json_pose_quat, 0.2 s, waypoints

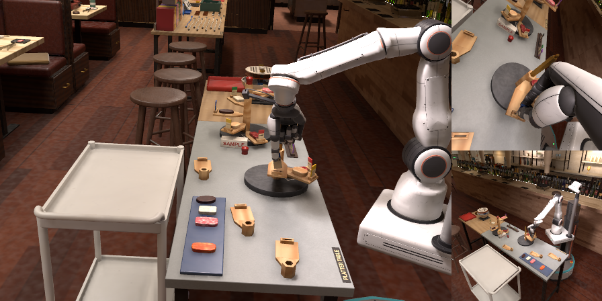R 493 131 164, -5 12 -99, 27 -95 -13, 0, tips 21 57 176, 23 76 179, 9 64 89, -15 61 79, -31 59 72. Base. Camera -89 1497 789, 45 -80 -39, -86 -51 5
{"arm": {"position": [0.493, 0.131, 0.164], "rotation": [0.065, -0.988, -0.138, 0.016], "gripper": 0.000, "thumb": [0.021, 0.057, 0.176], "index": [0.023, 0.076, 0.179], "middle": [0.009, 0.064, 0.089], "ring": [-0.015, 0.061, 0.079], "little": [-0.031, 0.059, 0.072]}, "base": [0.000, 0.000, 0.000]}

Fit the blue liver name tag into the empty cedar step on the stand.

{"arm": {"position": [0.493, 0.129, 0.165], "rotation": [0.086, -0.988, -0.128, 0.021], "thumb": [0.025, 0.076, 0.169], "index": [0.027, 0.055, 0.171], "ring": [-0.014, 0.060, 0.079]}}
